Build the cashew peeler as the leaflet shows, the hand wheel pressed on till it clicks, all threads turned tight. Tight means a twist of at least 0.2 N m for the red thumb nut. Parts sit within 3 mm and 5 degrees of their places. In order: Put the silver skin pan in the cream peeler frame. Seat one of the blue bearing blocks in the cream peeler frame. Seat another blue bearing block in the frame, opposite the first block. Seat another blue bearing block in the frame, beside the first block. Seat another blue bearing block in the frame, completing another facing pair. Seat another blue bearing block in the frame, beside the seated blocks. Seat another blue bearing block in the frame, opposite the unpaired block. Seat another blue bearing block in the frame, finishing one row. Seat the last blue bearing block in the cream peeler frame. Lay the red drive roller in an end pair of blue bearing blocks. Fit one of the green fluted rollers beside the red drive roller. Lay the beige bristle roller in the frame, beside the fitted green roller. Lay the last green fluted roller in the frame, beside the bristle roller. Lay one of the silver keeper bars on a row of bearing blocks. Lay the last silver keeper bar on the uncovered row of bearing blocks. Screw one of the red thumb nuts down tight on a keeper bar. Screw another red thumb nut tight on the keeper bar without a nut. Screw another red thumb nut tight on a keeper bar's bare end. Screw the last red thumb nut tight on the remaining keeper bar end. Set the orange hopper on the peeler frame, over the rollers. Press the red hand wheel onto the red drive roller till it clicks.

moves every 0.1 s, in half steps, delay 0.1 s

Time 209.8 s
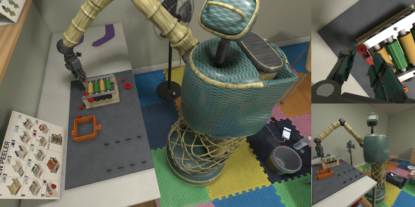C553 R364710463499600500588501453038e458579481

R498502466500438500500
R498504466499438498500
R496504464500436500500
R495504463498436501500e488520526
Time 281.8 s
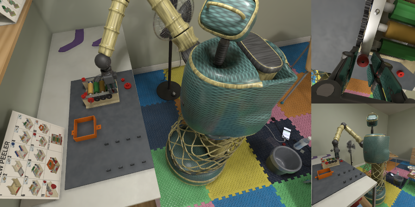C553 R421718444500600500468500595030e471584522

R502500499500392500500
R500500497500394500500e489548543
R502500499500394500500
R500500500498394501500e491544536
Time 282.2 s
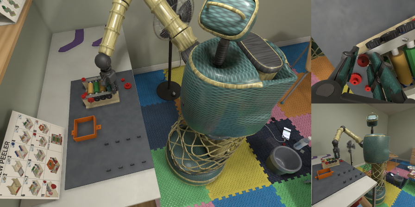C553 R421718443500600500408500540030e468596533

R500500500498394501500
R500500500500394500500e492540528
R500500497500396500500
R499500498500404500500e492536522
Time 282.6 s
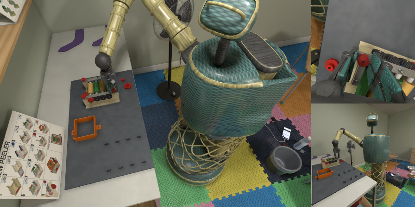C553 R421718444500600500408500461030e466604540

R502500499500442500500
R500500500500480500500
hold
hold
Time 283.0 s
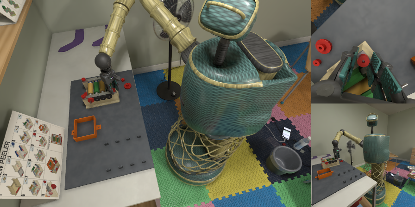C553 R421718444500600500435500424030e465609543

R502500499500544500469
R502500499500588500500
R502498499500604500500e508466478
R502498499500606500500
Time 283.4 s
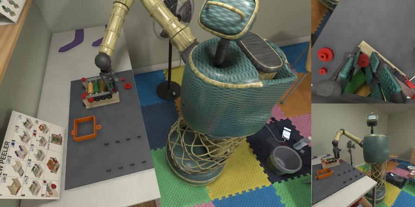C553 R421719444500600500414500449023e466606541

R502498499500606500500e508462472
R502498499502606499500
R502498499502608499500e509458464
R502498499502608499500
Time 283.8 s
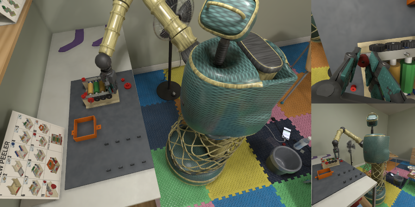C553 R421719444499600500407500536022e468595533

R502498499502606499500e510452456
R502498499502608499500
R502498499502612499500e513446440
R502498499502614499500
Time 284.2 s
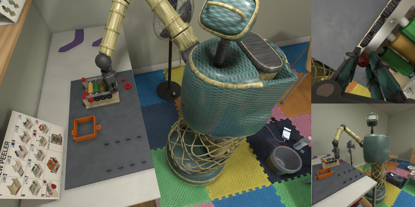C553 R421719444499600500454500589022e470587525

R502498499500616497500e516444425
R502498499500618497500e516444419
R502496499502618499500e517446411
R502496499502618499500
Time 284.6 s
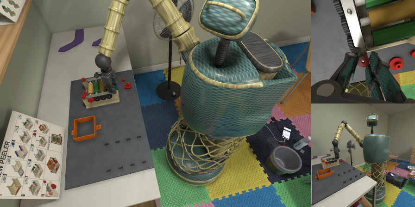C553 R421719444500600499540501592022e474574509

R502496499502616499500e521454400
R502496499503616497500
R502496499503618497500e520468398
R502496499503618497500
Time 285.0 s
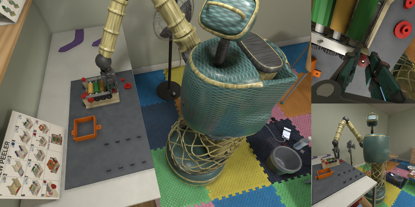C553 R421719444499600499597501526022e478564488

R502496499502608499500
R502496499502566499500e510488443
R502496499502522499500
hold
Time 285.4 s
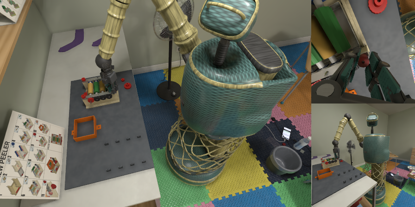C553 R421719444499600499589500454022e481560470

hold
R502496499502450499510
R502496499502400499508e485516582
R500496500500382500500
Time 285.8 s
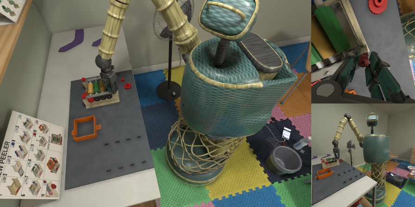C553 R421719444500600500594500466026e481561472

R500500503500380500500e480532605
R502502499500382500500
R500502497499384498500e478546603
R500500500499384498500e478554603
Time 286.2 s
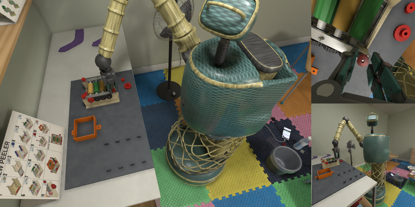C553 R421718443500600500578500562030e476570500

R498500501498382501500e482556598
R500500500498382501500e481558588
R502500499500384500500e479560579
R500500497500386500500
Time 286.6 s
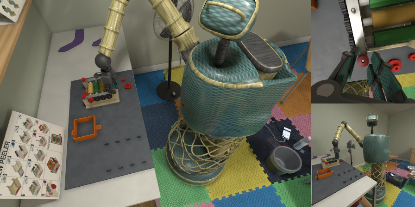C553 R421718444500600500511500599030e472579516

R500502500500388500500e484556562
R502500499498390501500
R502500499498394501500e488552549
R500500497500394500500
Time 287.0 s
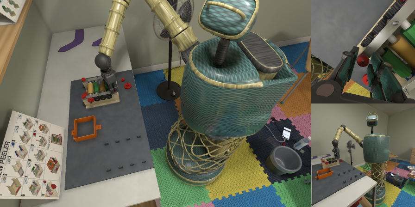C553 R421718444499600500425500566030e468594532

R499500498500394500500e489546537
R500500500500394500500
R500500500500394500500e493542532
R502500499499394498500
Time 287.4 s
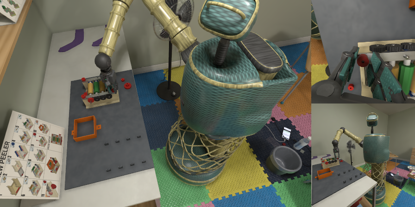C553 R421718444500600500400500501030e467601538

R500500497499396498500
R500500500498404501500e495530519
R500500500498442501500
R500500500500480500500
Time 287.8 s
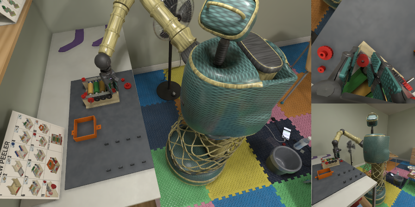C553 R421718443500600500429500430030e465609543

hold
hold
R502500499500546500470e503490495
R503500500500590500500
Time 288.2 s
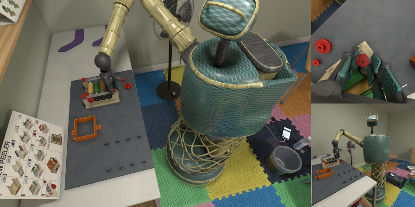C553 R420718443500600500435500424030e465609543

R502498499500604500500e507466476
R502498499502606499500e505466478
R502498499502606499500
R502498499502606499500e507458468
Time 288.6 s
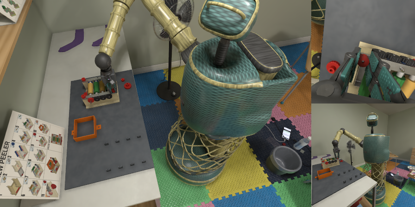C553 R421719444500600500401500487022e466603539

R502498499502606499500
R502498499502606499500e510456461
R502498499502606499500
R502498499502608499500e511452450
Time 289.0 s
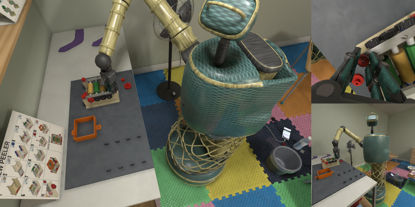C553 R421719444499600500422500563022e468593532

R502498499502610499500
R502498499502612499500e514446435
R502498499502614499500
R502498499502616499500e516444419
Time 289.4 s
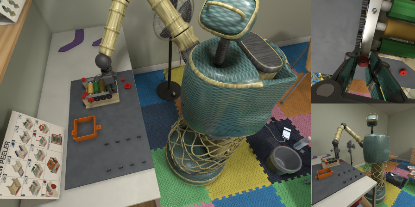C553 R421719444499600500495500600022e471582520

R502498499502616499500
R502498499502616499500e519448407
R502498499503616497500
R502498499503616497500e518458399
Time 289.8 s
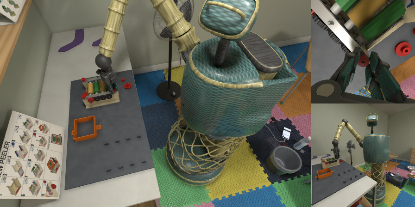C553 R421719444499600499575501567022e476570501

R502498499503616497500
R502498499502616499500
R502496499502616499500e517476404
R502496499502616499500
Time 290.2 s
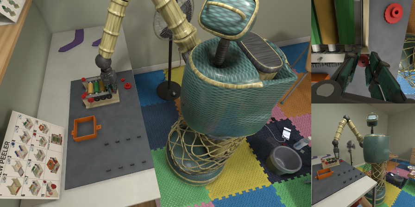C553 R421719444499600499599501484022e480562479

R502496499502608499500
R502500499500476500500e497504521
hold
R501500502
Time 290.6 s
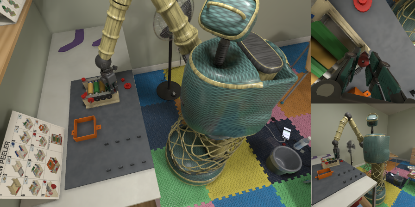C553 R421719444499600501582501443023e482560468

hold
hold
R502498499500520500500
R502498499500542500500
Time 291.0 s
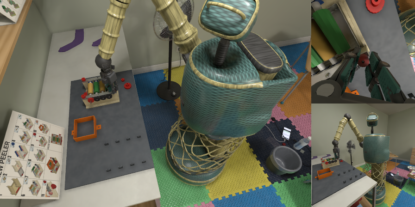C553 R421719444499600499587500450022e481560470

R502498499502534499500
hold
hold
R500498500500502500516
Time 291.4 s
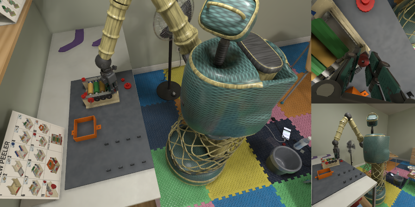C553 R421719444500600500576500435022e482560466

hold
hold
hold
R502496499
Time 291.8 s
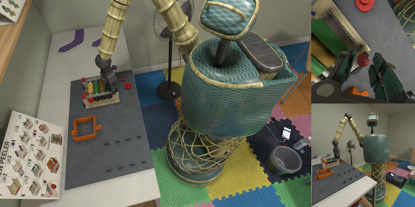C553 R421719444499600500576500435038e482560466

R502476499
R503456503500496500500
R504462520498482501500
R505480537500466500500
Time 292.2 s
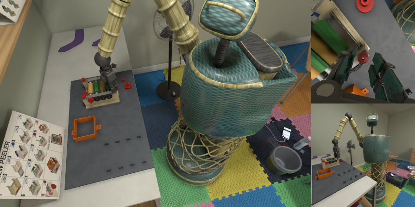C553 R421712444499600500578501437038e488556470

R503500544500450500500
R503510542500438500500
R505512537500434500500e490518583
R506512536500434500500e492520584
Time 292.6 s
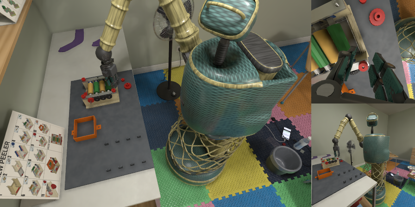C553 R422712454499600499596500473038e487559487

R505514537500434500500e494522580
R504516536500434500500e494526578
R505514535501434502500e497528578
R506514536501434502500e499530578
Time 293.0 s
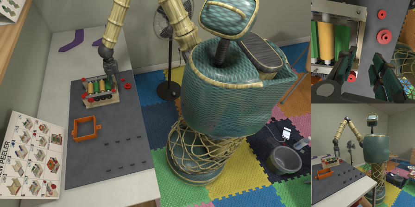C553 R423715461500600499599500517038e486563500

R506514536500434500500e501534577
R505514535500434500500e504536577
R504514536501434502500e505538576
R505514537501434502500e507540575
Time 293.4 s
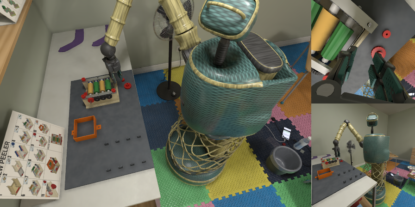C553 R424718469500600499577501563038e487570519

R505516535500434500500e508542573
R505516535500434500500e509544570
R505516535500436500500e512546568
R504518533501436502500e511546564
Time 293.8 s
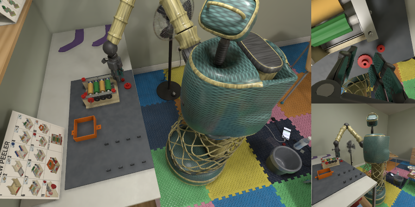C553 R425722477500600499536501593038e488580536

R504520533501434502500
R504524530500434500500
R504526527500434500500e508548551
R503528526501434502500e505550547
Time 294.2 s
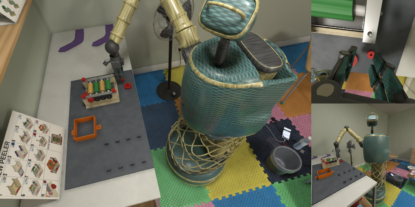C553 R425726485500600499487501599038e491590549

R502532522501434502500e500548541
R503536516500436500500
R503536510500444500500
R502532506500456503500
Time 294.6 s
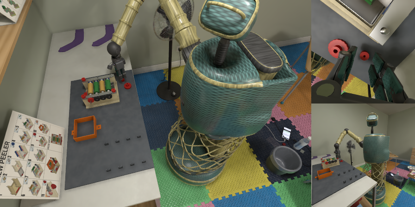C553 R426735490501600500436501577038e490603559

R501518502500476503500e495518509
R502504499500492500500
hold
hold
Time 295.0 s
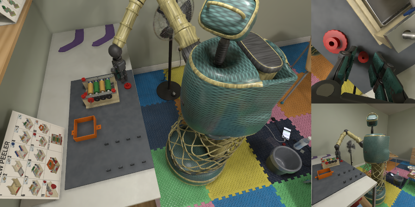C553 R426738491500600499425500566038e490605560

R499510498
R497522500
R497526500
R500522500501500502500e486510496
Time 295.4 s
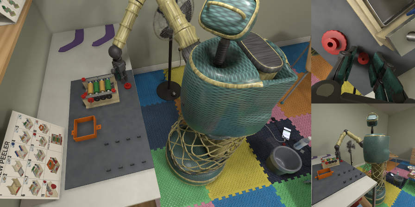C553 R426741491500600499425501566038e487606559

R503512500
hold
hold
R500500497
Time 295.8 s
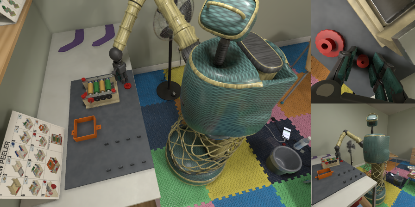C553 R426744491500600500425500566038e486607559

R500500497500500500474
hold
hold
hold
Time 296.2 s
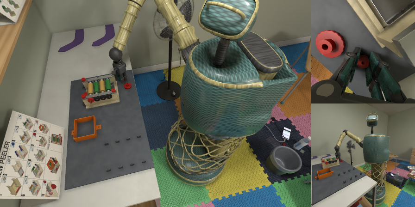C553 R426744491500600500425500566023e486607559

R500494500500498500500
R500474500500490500500
R500452500500480500500
R500440497500460500500e536496519
